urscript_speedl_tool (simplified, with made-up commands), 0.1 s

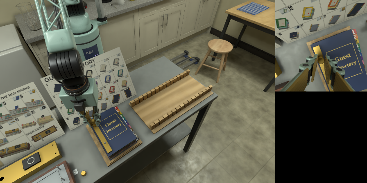R -232 658 408, 0 100 1, 100 0 10, 20. Base. Camera 1618, -3 74 67, 100 4 0

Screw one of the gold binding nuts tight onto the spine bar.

speedl(in_tool([0.001, -0.002, 0.029, 0.00, 0.00, 0.00]), a=5)
rq_move(255)
set_base([0.000, 0.000, 0.00])
